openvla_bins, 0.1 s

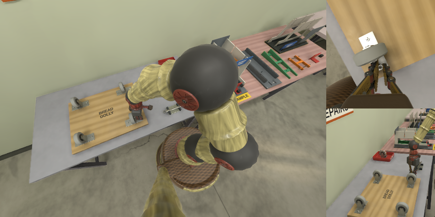R -170 60 796, -9 44 90, -1 -90 44, 12. Camera 800, 0 -42 -91

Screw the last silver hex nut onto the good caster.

128 128 128 124 148 168 0
